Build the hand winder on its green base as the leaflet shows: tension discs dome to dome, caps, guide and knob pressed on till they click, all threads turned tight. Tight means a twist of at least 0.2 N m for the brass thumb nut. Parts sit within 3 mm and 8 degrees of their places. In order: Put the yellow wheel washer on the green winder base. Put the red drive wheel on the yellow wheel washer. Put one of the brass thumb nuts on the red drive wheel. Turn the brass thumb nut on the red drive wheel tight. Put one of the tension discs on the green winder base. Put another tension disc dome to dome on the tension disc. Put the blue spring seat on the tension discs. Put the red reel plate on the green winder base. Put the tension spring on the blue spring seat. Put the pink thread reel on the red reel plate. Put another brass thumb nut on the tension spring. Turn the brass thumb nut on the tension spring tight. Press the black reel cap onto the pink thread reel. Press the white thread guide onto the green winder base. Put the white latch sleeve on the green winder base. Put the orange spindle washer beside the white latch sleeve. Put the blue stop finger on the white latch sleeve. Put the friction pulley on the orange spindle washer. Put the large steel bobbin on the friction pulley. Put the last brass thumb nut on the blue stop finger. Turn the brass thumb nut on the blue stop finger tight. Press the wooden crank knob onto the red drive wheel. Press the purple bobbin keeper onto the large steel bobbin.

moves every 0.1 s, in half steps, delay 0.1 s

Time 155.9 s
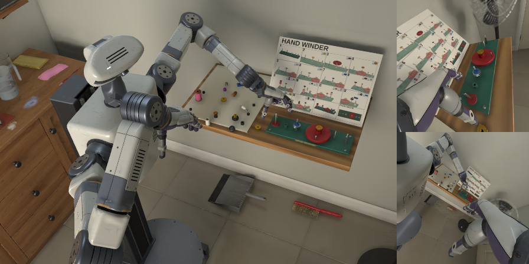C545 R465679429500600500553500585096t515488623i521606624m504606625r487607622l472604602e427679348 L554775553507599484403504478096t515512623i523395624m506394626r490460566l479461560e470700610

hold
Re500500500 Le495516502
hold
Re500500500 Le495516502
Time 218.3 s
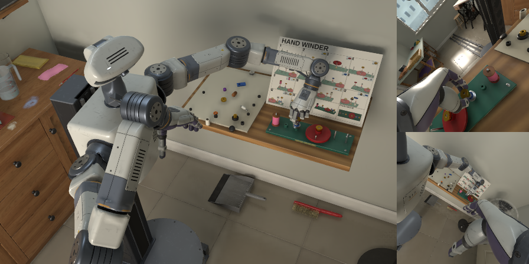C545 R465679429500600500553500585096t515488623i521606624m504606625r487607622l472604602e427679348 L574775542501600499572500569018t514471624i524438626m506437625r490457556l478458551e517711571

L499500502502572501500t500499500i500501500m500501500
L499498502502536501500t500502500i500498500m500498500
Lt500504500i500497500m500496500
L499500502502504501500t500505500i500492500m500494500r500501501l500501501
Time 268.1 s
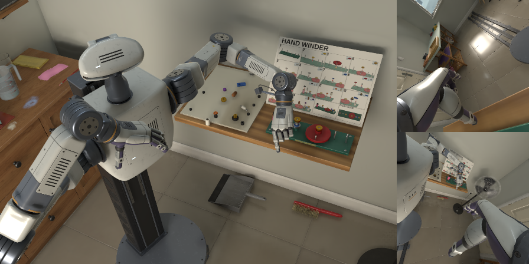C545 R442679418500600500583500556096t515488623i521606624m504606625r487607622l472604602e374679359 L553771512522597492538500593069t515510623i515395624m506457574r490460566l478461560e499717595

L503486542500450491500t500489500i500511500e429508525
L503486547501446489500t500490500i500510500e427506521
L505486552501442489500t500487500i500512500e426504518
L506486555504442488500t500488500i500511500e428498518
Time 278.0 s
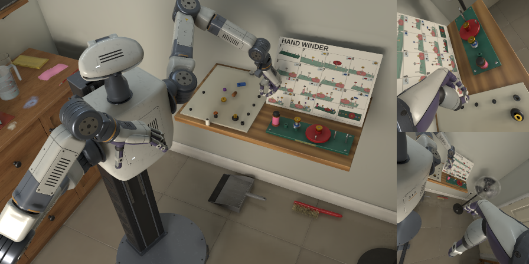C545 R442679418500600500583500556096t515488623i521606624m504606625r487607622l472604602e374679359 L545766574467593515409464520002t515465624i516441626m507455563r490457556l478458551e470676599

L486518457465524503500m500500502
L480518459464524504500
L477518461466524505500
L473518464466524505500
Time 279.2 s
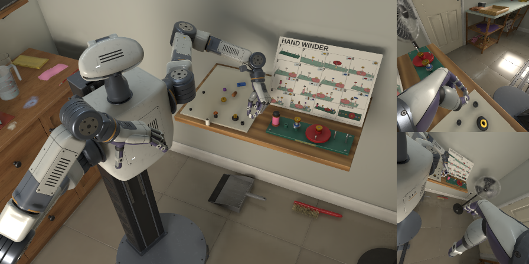C545 R442679418500600500583500556096t515488623i521606624m504606625r487607622l472604602e374679359 L528777555453584474439490578002t515465624i516441625m507455565r490457558l479459553e463706604

L465514507478526509500
L471512508483520507500
L480510508488514505500
L488506505494508504500
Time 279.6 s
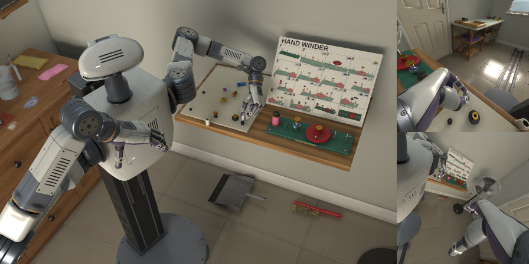C545 R442679418500600500583500556096t515488623i521606624m504606625r487607622l472604602e374679359 L521780556444578470452499588002t515465624i516441625m507455565r490457558l479459553e464712604

hold
hold
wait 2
L500500500501500498500
L500502500503500495500
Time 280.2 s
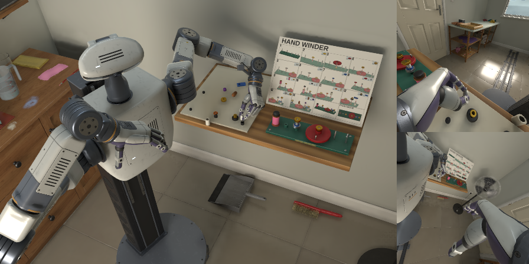C545 R442679418500600500583500556096t515488623i521606624m504606625r487607622l472604602e374679359 L520780557443576470454500589002t515465624i516441625m507455565r490457558l479459553e465713604

L500504500504500493500
L500506500
L500508500
L502508501
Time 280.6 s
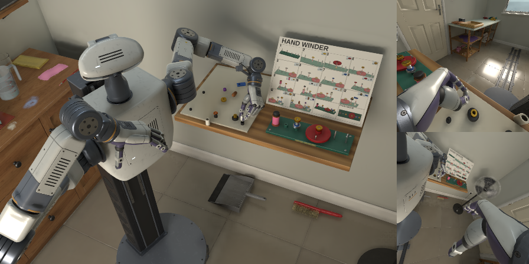C545 R442679418500600500583500556096t515488623i521606624m504606625r487607622l472604602e374679359 L520781557445579472454500589002t515465624i516441625m507455565r490457558l479459553e464713604

L502508501
L500508500
L498508499
L498510499
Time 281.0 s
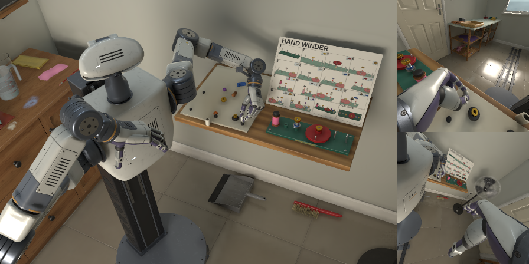C545 R442679418500600500583500556096t515488623i521606624m504606625r487607622l472604602e374679359 L520783557445579472454500589002t515465624i516441625m507455565r490457558l479459553e464714604

L500510500
L500510500
Lt500496499i501504499
L500504500t500499500i500501500
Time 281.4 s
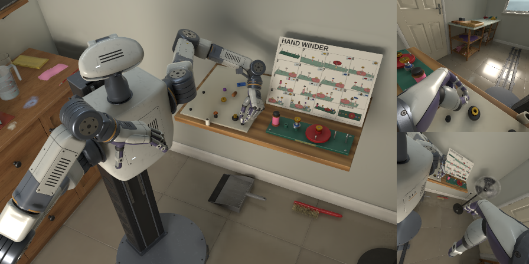C545 R442679418500600500583500556096t515488623i521606624m504606625r487607622l472604602e374679359 L520785557445579472454500589002t515465624i516441626m507455565r490457558l479459553e465715603

Lt500501500i500499500
Lt500503500i499497500
Lt500504500i499496500
hold
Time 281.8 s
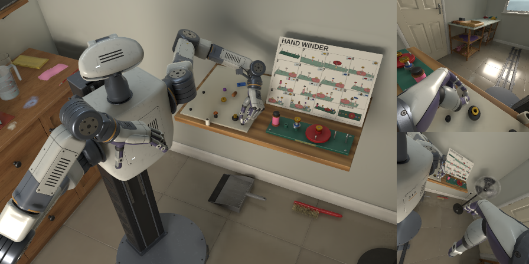C545 R442679418500600500583500556096t515488623i521606624m504606625r487607622l472604602e374679359 L520785557445579472454500589005t515468624i515439626m507455565r490457558l479459553e465715603

Lm500500502r500500502l500501502
Ll500502503
Lm500502505r500503504l501502503
Lr500502504l501502503
Lm499500503r500500503l500500502
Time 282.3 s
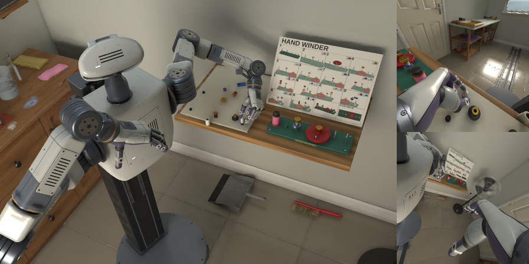C545 R442679418500600500583500556096t515488623i521606624m504606625r487607622l472604602e374679359 L520785557445579472454500589009t515470624i515436626m507456568r490458561l479461555e465715603

Lm499500502r500500502l500500502
Lm500500502r500500502
Lm500500502l500500502
L500494500m500500502r500500502
L500484500
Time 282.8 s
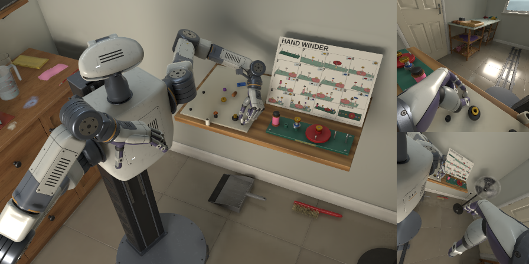C545 R442679418500600500583500556096t515488623i521606624m504606625r487607622l472604602e374679359 L520785557445579472454500589009t515470624i515436626m506457572r490459565l479462559e465715603

L500466500m500499502
L500452500m500499501
L499448497503508495500
L499454497506520488500t500501500
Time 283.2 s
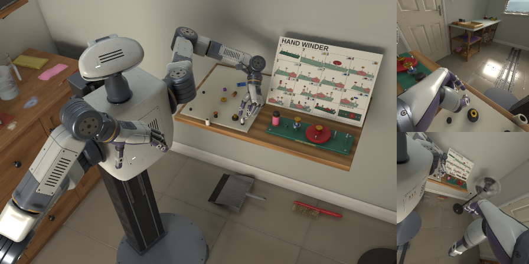C545 R442679418500600500583500556096t515488623i521606624m504606625r487607622l472604602e374679359 L520778557446579472454500589009t515470624i515436626m506456574r490459566l479461560e463712604

L498466495508532479500t500502500i500499499
L496476494509542473500e504496500
L494484495508548471500i500499500
L494492495506548467500
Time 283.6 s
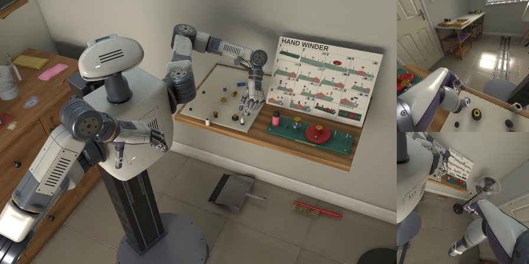C545 R442679418500600500583500556096t515488623i521606624m504606625r487607622l472604602e374679359 L520772557454588489476500597011t515472624i515435625m506456574r490459566l479461560e463709604

L493498496503548468500
L493502496501548467500
L492506498498550468500
L492508498495550466500
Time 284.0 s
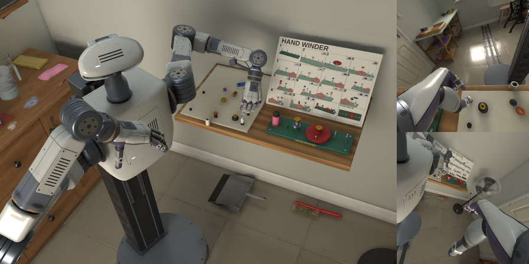C545 R442679418500600500583500556096t515488623i521606624m504606625r487607622l472604602e374679359 L519772556474596503509500600011t515472624i515435626m506456574r490459566l479461560e463710604

L494508499493546470500
L495508502491542473500
L496508500491534478500e486522497
L497508501494522486500
